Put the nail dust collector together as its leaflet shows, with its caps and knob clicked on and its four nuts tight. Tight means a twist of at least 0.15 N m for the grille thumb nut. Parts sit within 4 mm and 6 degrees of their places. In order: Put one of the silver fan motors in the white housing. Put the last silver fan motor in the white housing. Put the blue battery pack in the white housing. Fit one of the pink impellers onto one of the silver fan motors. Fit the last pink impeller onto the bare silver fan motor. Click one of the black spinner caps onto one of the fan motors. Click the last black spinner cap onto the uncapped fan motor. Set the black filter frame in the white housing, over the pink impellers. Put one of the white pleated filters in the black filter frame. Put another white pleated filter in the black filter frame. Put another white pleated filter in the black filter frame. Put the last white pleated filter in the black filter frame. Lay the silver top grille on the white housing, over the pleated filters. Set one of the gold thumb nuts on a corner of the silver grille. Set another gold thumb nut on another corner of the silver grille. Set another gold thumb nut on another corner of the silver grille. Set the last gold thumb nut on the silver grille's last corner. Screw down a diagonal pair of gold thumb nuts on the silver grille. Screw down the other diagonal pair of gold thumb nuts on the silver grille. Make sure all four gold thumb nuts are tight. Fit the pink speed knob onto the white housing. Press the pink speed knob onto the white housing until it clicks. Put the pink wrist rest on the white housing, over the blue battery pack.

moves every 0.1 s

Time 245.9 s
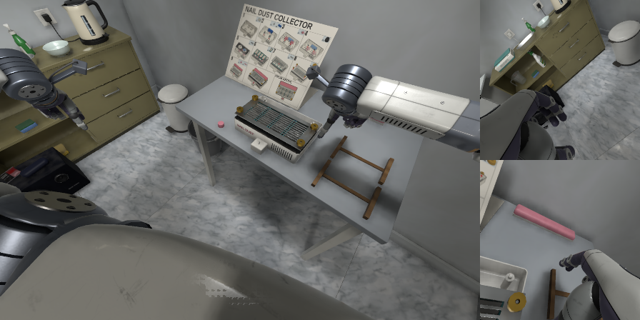C555 R577602354501600508584494554096t516487623i523606624m506606625r490540570l479539562e614548277 L380598355501600499570499429038t515479624i524427626m506427625r490460566l478461560e381506268 E523554

R499499500500497500500t499513501i500488501m500487500 L506500501500501500500t500497500r500500499
R498498501500493500500t500514502i500486501r500500498 L517500503500504500500t501492499i499504499m500504499r500500498l501500498
R496498502499486499500t500513501i500487500m500487500 L532500507500507500500t500497500i500502500m500502500r500500499l501500500
R494499503499480499500i500489500m500488500 L545500510500510500500t500501500i500499500m501500500r500500501
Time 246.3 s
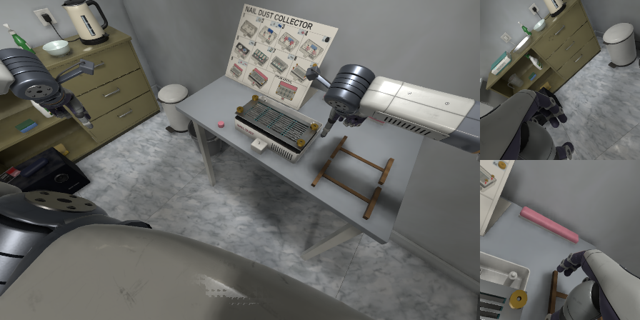C555 R577602354501600508581494559079t515500626i523593626m506595625r490540566l479539560e615548276 L384598356501600499568499427030t515475624i523430625m506429625r490460565l479461559e381507270 E523554

R492499503499475499500t500504498i500488500m500488500 L554500511500512500500
R492499503499472499500t500510499i500488500m500488500e512498488 L558500512500514500500
R492499504498471499500t500512500i500488500m500488500e512496487 L560500512500514500500
R492500504498470500500t500512500i500495500m500490500e511497488 L559500512500514500500e497525528
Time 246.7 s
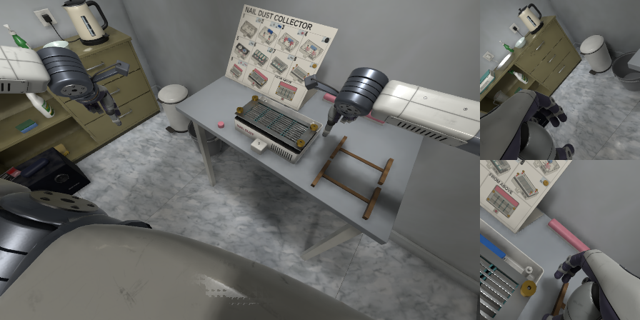C555 R574602355500600506556494583055t515509624i523578625m506580625r490540566l479539560e619548272 L405598361501600499555499416034t515477624i524428625m507428625r490460566l479461560e379514278 E523554

R491500504499470500500t500511500i500495500m500495500 L560501512500514500500
R491498504499470500500t500501500i500498500m500499500 L561499513501514500500
R492500503499474499500t500504499i500494499m500497499r500500498l500500498 L554501511500512499500
R494500503499480500500t499500500i500499500m500499500r500501500l500499500 L539501509500509499500e499545525
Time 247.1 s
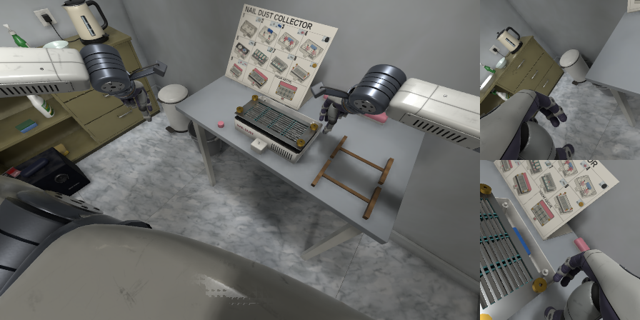C555 R570601357499600504515497599038t515519624i523571625m506572625r490540566l479539559e622547268 L431598366500600499536499407034t515477624i524428625m507428625r490460566l479461560e377530290 E523554

R495500502500485500500t500505500i500498500m500498500r500500499l500500499 L528500507500507500500e505520520
R496500501500487500500t500499501i500502501m500501501r500500501l500500501 L525499505501506500500e513490519
R496499501500486500500t501504500i500499500m500498500 L530498506501507500500e520467521
R495500503499480500500t500501500i500501500m500501500 L543499509500510500500e531455529
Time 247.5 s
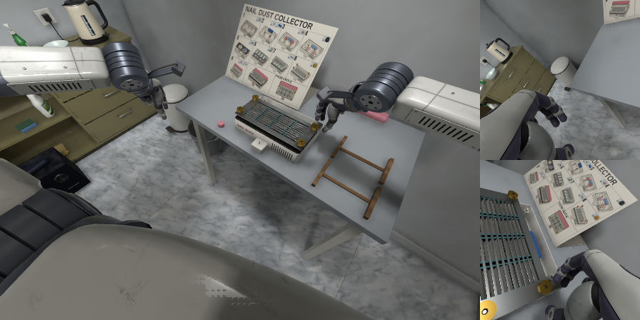C555 R568601358499600503494497600035t515521624i523571626m506571625r490540566l479539559e623548267 L442598368500600500528500404034t515477624i524428625m507428625r490460566l479461560e382530299 E523554

R493500504498475499500t500501500 L554500512500512500500e542456536
R492501504498474499500 L560501513500513499500e548464537
R492500503499476499500 L562500512500514499500
R494500502500482500500 L560500512500514499500
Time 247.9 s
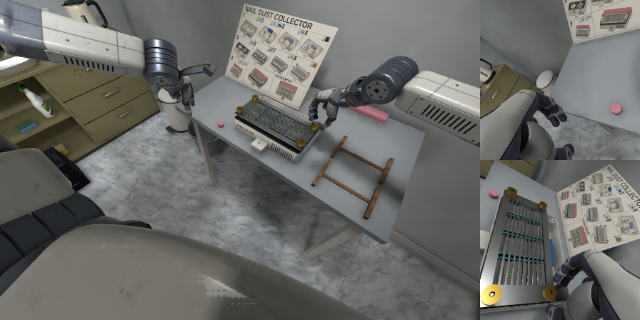C555 R565601359500600500462500592034t515522624i523571625m506572625r490540566l478539560e621549268 L464598373500600500511500401034t515477624i524428625m507428625r490460566l479461560e400514313 E523554

R497499501500488500500 L561499512500514499500
R499500501500494500500 L559500512500514499500
L558501512501513500500
R500500500 L552502511501512500500e538502521
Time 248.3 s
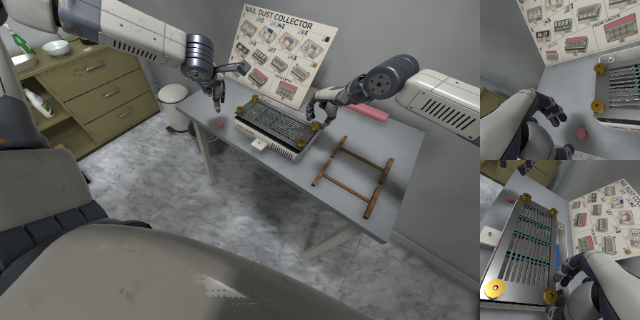C555 R564601359500600500452500588034t515522624i523571625m506572625r490540566l478539560e621550269 L485598377500600499494499400034t515477624i524428625m507428625r490460566l479461560e419509323 E523554

L543503509501510499500e526511518
L531505507500507499500e517513514
L519507505500505500500
L509504503
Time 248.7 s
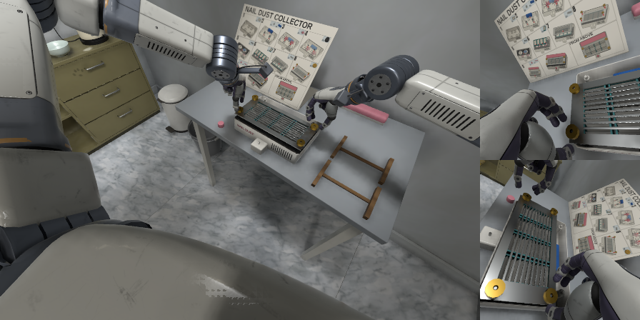C555 R564601359500600500452500588034t515522624i523571625m506572625r490540566l478539560e621550269 L502600381500600499481499402034t515477624i524428625m507428625r490460566l479461560e428513329 E523554

L503502501
hold
hold
R500501500
R500504500 L500503500
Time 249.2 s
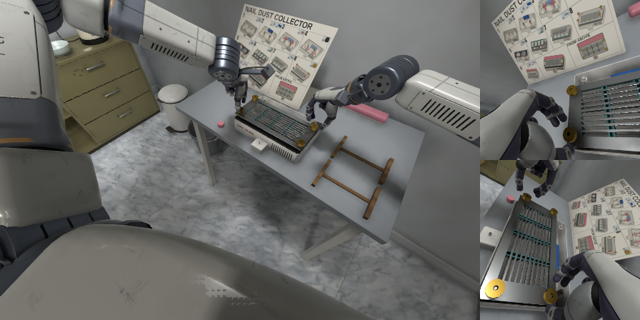C555 R564601359500600500452500588034t515522624i523571625m506572625r490540566l478539560e621550269 L503601381500600500480500402034t515477624i524428625m507428625r490460566l479461560e429513330 E523554

R500507500499500500500 L500507500
R500510501 L500510500500500499500
R500511501 L500511501
R500511500 L500510500
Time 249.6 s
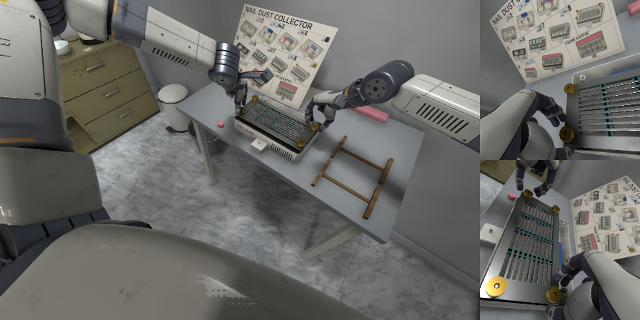C555 R564604359500600500452500588034t515522624i523571625m506572625r490540566l478539560e621552270 L503604381500600500480500402034t515477624i524428625m507428625r490460566l479461560e429515331 E523554

R500508500t500505500i500495500m500495500 L500507500t500496500i500505500m500505500
L500504500
Rt500505500i500495500m500495500 Li500505500
Rt500504500i500495500m500495500 Lt500497500i500505500m500505500
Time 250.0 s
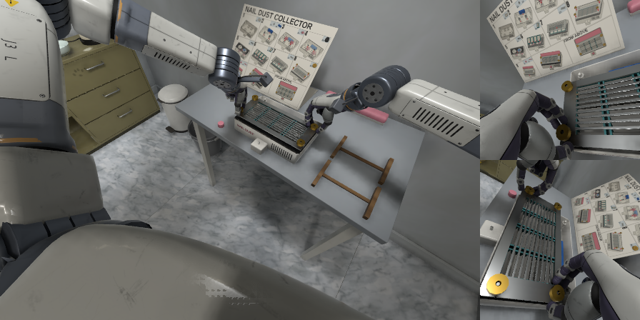C555 R564607359500600500452500588025t515527624i523566626m506567625r490540566l478539560e620553270 L503606381501600500480500402026t515474624i524433625m507433625r490460566l479461560e430516331 E523554

Rt500503499i500498499m500499499 Li500504500
Rt501514496i499493498m500494498r500500498l501500498 Lt500497500i500501500
Rt502520493i499490497m499491496r500500497 Lt500497501m499500500
Rt502524491i499488496m499488495l501500497 Lt500498499i500503499m499502499r500500499
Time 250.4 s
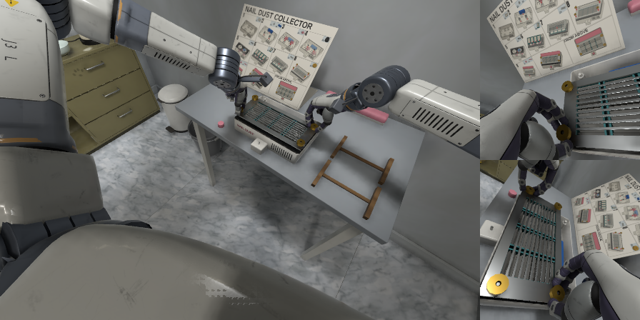C555 R564607359500600499452500588017t516531624i523563625m506564624r490540565l479539559e620553270 L503606381501600500480500402021t515471624i524435626m507436625r490460566l479461560e430516331 E523554

Rr500500497 Lt501492498i499507498m499505498r500500497l500500498
Rt502522492m500489496r500500497l501500497 Lm500506498
R500499500500502500500t501520493i498491497m500490496r500500497 L500499500500502500500t501491497i499508498m500506498r500500497l501500497
R500499500501514500500t501518494i498492498m500491497r500500497l500500498e500491501 L500499500501514500500t501490497r500500497
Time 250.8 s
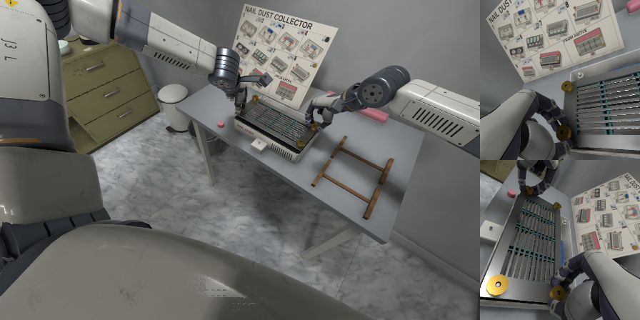C555 R564607359500600499453500588016t516532623i524561624m506563624r490540561l480539555e620553269 L503606381500600500480500402018t515469624i524436625m506437625r490460563l479461557e430516331 E523554

R500498501502526500500t501517495i498493498m500492497r500500497l500500498 L500498500502526499500t501488497i499508498m500506498r500500497l501500498
R500498501502531500500t501515495i499494498m500493497l500500498e499496501 L499498500502530499500r500500497l500500498
R500498501501530501500t501513496i499494498m500494498r500501498l500501498 L500498500501529499500t501488496r500500497l500500498e491494494
R500498501501528501500t500511497i499496499 L500498500501527500500i498509497l500500498
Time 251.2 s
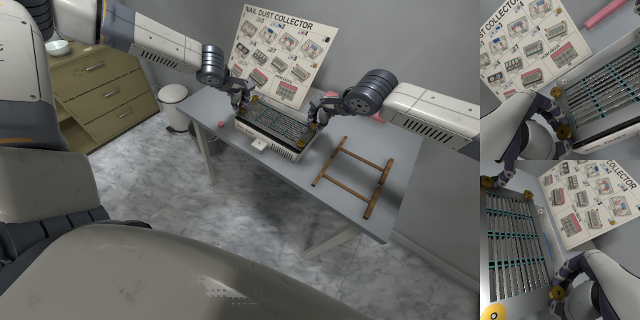C555 R564606359499600501492499600016t515531624i524561625m506564625r491540558l479540552e620551270 L503606381501600501442502418017t516468624i524436625m506438625r490460559l479461554e424516329 E523554

R500498500501527500500t500510497m500495498 L501498500501527500500t500492497i498508498m500505498r500499497l500499498
R500498500500526499500i499497499m500496498r499501499l500501499 L501498500501526499500t499493498i499507498m500504498l500499498
R499499500500525499500t501509498 L500498501500525499500i499506498
R499499500500524500500r499501499l500501499e487497513 L500498500500524500500t500491498r499499499l500499499
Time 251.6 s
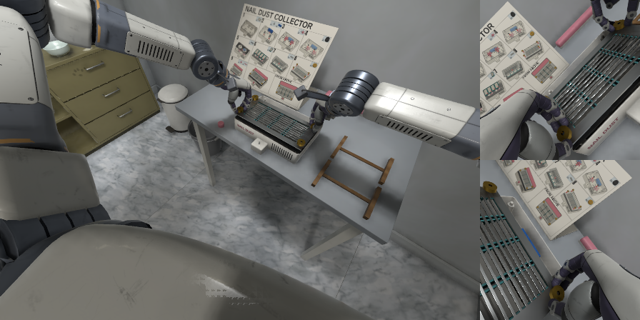C555 R564606360500600502527498596017t515531624i523562625m507564625r490541557l478541551e616551274 L503606381502600501418502442017t516470624i524437625m506438624r491459557l479460552e421519329 E523554

R499499499500523500500t501510497m500495498r500502499 L500498500500524500500t500488497i499507498m500504499l500499499
R500499499499523500500i499496499 L500498499501525500500e488530504
R500499499499527500500t502511497i499495499m499494498 L499499499501528500500m500505499r500499499l500499499e500516505
R499499499499530500500 L500499499500531500500t500490497m500504498e512502506
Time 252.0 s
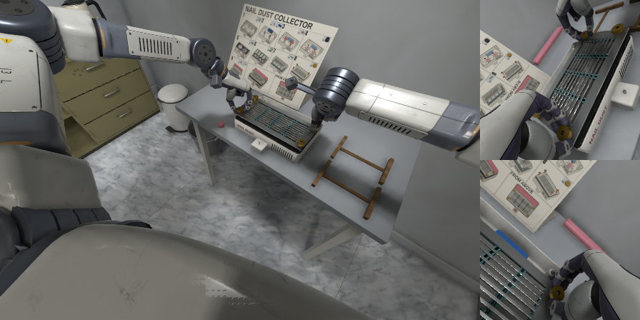C555 R564606359500600501558499582017t515532624i523562625m506565625r490543556l478542551e610551279 L503606381502600501403502474017t516469624i524437625m506438625r490458556l478458551e416530330 E523554

R499499499500532500500i499494498m499493498 L500499499500533500500t499492498i499507499r500499499e521495508
R500499499500538500500 L500500498500539500500t499493499i499506499m500503499e532492511
R500499499500545500500t501509498 L499499498500544500500t499494499i499505499e543490513
R500498499500541499500t500508498m500494498 L500498498501535500500t500496499i499504499m500502500r500500501l500501501e537492510
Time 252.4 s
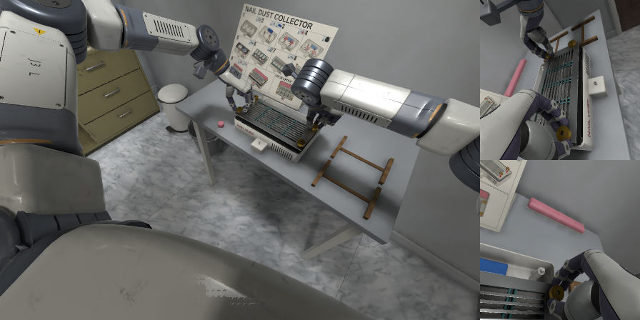C555 R564606360500600501591499540017t516531624i523562625m506564625r490543556l478542551e599552287 L503606381502600499404502526018t515470624i524437626m506438625r490457556l478458551e427527334 E523554

R500498499500524499500i499495499 L500498498501519500500t500498499i499503499r500500502l501501502
Rt500507498m500495498 Lt500498499i499502499m500501499r500501503
R500499498500501500500i500496499m500496498 Lt500499499r500501503l501501503
R500499498t500506499i500497499 Lr500501503l500501503
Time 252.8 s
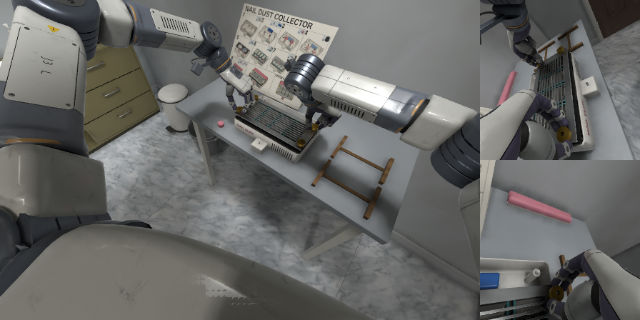C555 R564606360501600501596499528017t516531624i524562625m506564625r490543556l478542551e594553289 L503606381502600500406502535019t514471624i524437626m506437625r490458559l479459553e432526336 E523554

Rt499505499m500497499r500500501l500500501 Lt501498500m500501500l500500502
Rt499504499 L499500500500499501500t500499500i500501500r500500499l500500499
Rm500498499r500499502l501499502 L499501501500497502500t500501500i500499500m500499500
Rt499503499i499498499r500499502l501499502 L499501501500496502500t500503500i500497500m500497500l500499498
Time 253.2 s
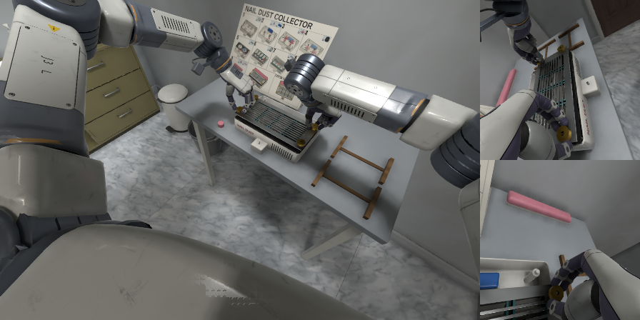C555 R564606360501600501596499527018t516530624i524562625m506564625r490542558l478541552e594553290 L503606381500600500406500533021t514472624i524436626m506436626r490459559l478460553e433526336 E523554

Rr500499502l501499502 L499500500500495501500t500505500i500495500m500495500e495500499
Rr500500502 L499497499500492500500t500505500i500491500m500492500r500500502l500500502
Rt499506498i499496499m500496499r500500501 L499494499500489500500i500493500m500494500r500502503l501502504e486500496
Rt500509498i499495499r500501499l500501499 L500490499500488500500i500497500r500502504l500501503e486498495
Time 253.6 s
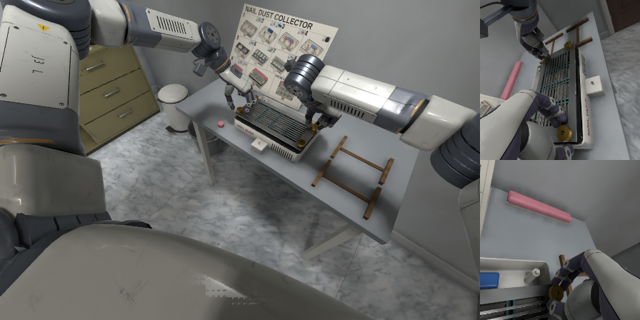C555 R564606360501600501596499528018t516531624i524563625m506564625r490542560l479540554e594553290 L502605381500600500402500522034t514477624i524428626m506428626r490460561l478460556e430525335 E523554

Rt500509497i499494498m500495498r500501498 L500487499500489500500r500502503e487497495
Rr499501497l500501498 L500482499500488500500r500500502l500500502e486491492
Rt499508498 L497478499500485500500r500500502e483489490
Rt499509498 L488474496500482500500e474486484
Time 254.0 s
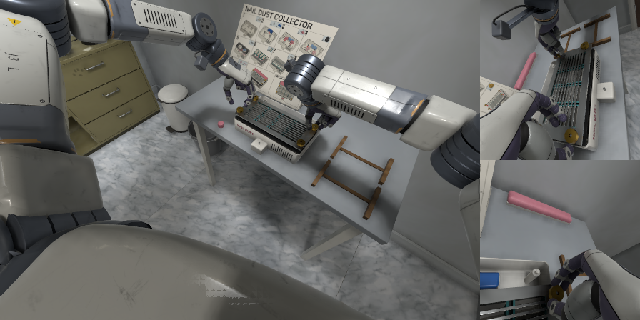C555 R564606359501600501596499528017t516531624i524562625m506563625r490543557l478541552e594553289 L502599381500600500400500507034t514477624i524428626m506428626r490461564l478460558e424523332 E523554

Rt500511497i499494498m500494498l500500499 L476473493500481500500r500500502l501500501
Rm500495498 L462473489500482500500r500499501
Rt499511497 L453475486500483500500r500499501l500500501
Rt499510497r500500499 L448477484500483500500l500501501
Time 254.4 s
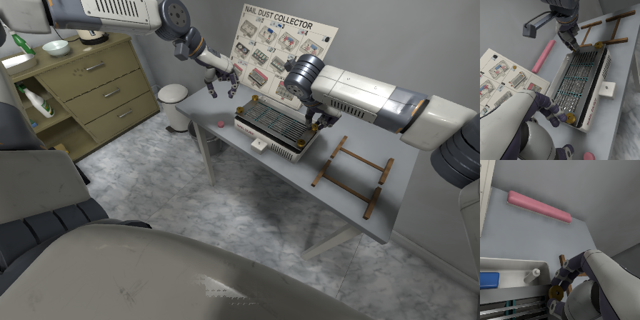C555 R564606359501600501596499528017t516531624i524562625m506563625r489543556l478541551e594553290 L486588377500600500402500479034t514478624i524428626m506428626r490460566l479460559e409516321 E523554

L447477483500484500500
Rt499509498i499494499 L446477484500484500500e457496456
L447477484500484501500
Rm500496499 L450479485499485501500
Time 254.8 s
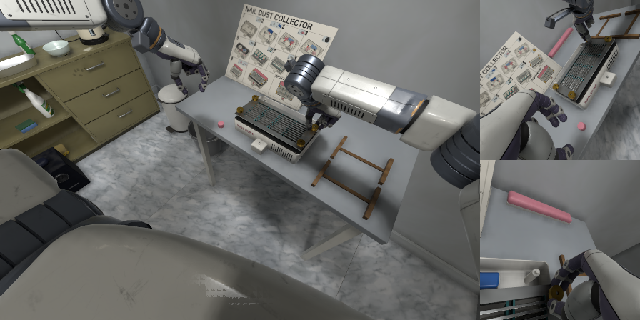C555 R564606360501600501596499528017t516531624i524562625m506563625r490543556l478541551e594553290 L466579370501600500409501458034t514478624i524428626m506428626r490460566l479461560e392515304 E523554

Rt499507498i499495499 L454481486499486501500
Rt499505498i499496498m500497499 L463485489499489501500
Rt498503499i499497499m500498499r500500501l501500501 L474489492500492501500
Rt498502499i499498499r500499502l501499502 L486494496
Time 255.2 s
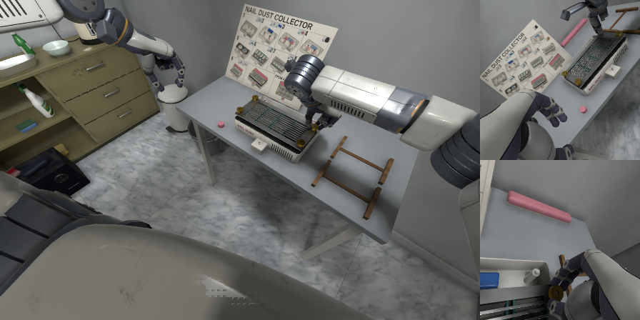C555 R564606360501600501596499528018t516531624i524563625m506564625r490543556l478541551e594553290 L454574367501600500416501446034t514478624i524428626m506428626r490460566l479461560e382520292 E523554

Rt499504499i499496499r500499503l501499503 L494498498
Rt499507499i499495499m500496499r500500501l500500501
Rt499509498r500501499
Ri499495498r500501498l500501498
Rt499506499i499496499m500497499
Rt499503499i499497499m500498499l501500500 L499500500500499500500
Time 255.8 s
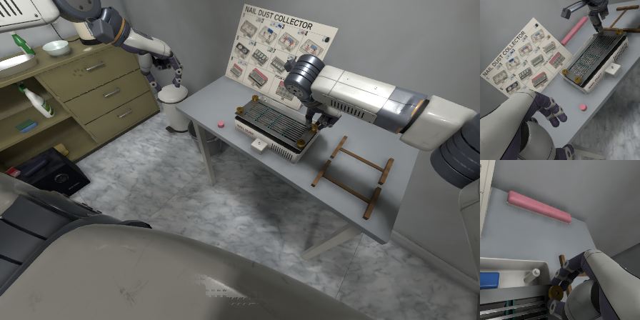C555 R564606360501600501596499528018t515531624i524563625m506564625r490543557l478541552e594553290 L452573366500600500416500445034t514478624i524428626m506428626r490460566l479461560e381521291 E523554

Rr500499501 L497501500499498500500
Rt499502499i500498499r500499502l501499502 L494502499499497499500
Rm500499499r500499503l500499503 L492503499498496499500
Rt500504499i499497499m500498499 L490505499498494499500e495508495
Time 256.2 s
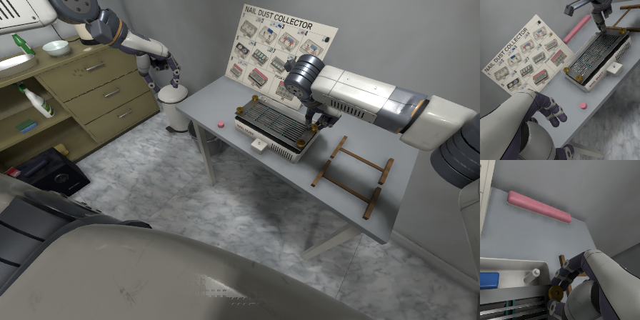C555 R564606359501600501596499528019t515530624i524563625m506564625r490542559l479540553e594553290 L450574366501600498418500442034t514478624i524428626m506428626r490460566l479461560e380521289 E523554

Rt500507498i499495499m500496499l500500501 L489507499497493498500e494512495
Rt500510497i499494498m500495498r500501498l500501499 L489509498496492498500e492516495
Rt500510497i499493498m500495498l501501498 L489510498496491497500e492518495
Rr500501497 L490512498495490497500e493518496
